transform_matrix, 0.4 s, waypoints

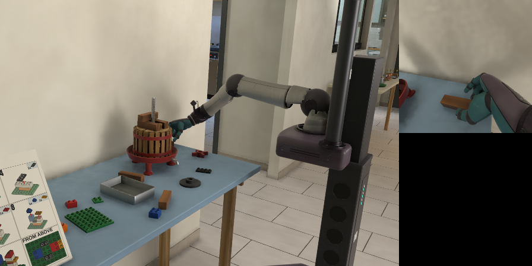R 760 -9 47, -6 74 -66, 100 8 0, 27, tips 15 18 125, 15 76 126, 7 43 74, -10 41 65, -22 40 59. Base. Camera -402 1540 620, 52 -81 -27, -83 -55 5
matrix: -0.052 0.997 -0.059 0.760 0.663 0.079 0.745 -0.009 0.747 -0.001 -0.665 0.047; gripper: 0.027; thumb: 0.015 0.018 0.125; index: 0.015 0.076 0.126; middle: 0.007 0.043 0.074; ring: -0.010 0.041 0.065; little: -0.022 0.040 0.059
base: 0.000 0.000 0.000

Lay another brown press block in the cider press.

matrix: -0.051 0.997 -0.057 0.760 0.663 0.077 0.744 -0.009 0.747 0.000 -0.665 0.025; gripper: 0.019; thumb: 0.015 0.022 0.124; index: 0.015 0.071 0.126; ring: -0.010 0.041 0.066; little: -0.021 0.040 0.059
